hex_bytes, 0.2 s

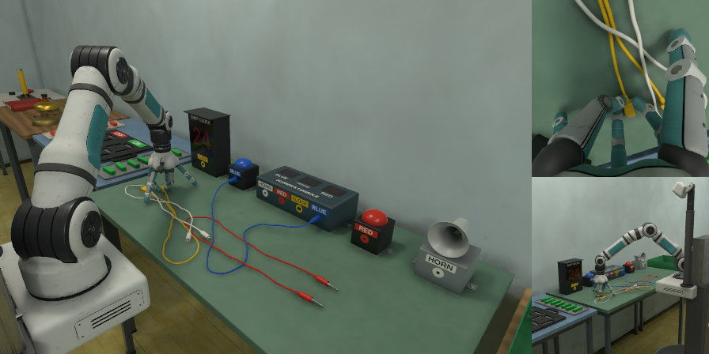R -351 568 1149, 0 100 -1, -72 1 69, 9, tips 0 3 143, 97 -31 142, 17 19 146, -9 3 146, -100 -32 140. Base. Camera 582, 1 41 91, 100 -2 0

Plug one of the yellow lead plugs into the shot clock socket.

7FB8077BB800800800F3F8008008008008047FF7F77F47FF80C7F87FA800800800800800800
